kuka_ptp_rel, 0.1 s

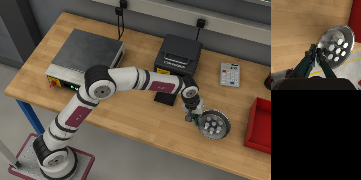R joints 39 35 -20 83 0 47 -53, 670 -534 100, 1 -33 -94, -1 -94 33, 3. Torso joints 350. Camera -19 -493 1292, 52 20 -83, 35 -94 0

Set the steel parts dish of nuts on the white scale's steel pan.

PTP_REL {A1 -0.91, A2 -0.81, A3 -0.39, A4 0.52, A5 -0.53, A6 0.14, A7 0.73}
GRIP(0.0)
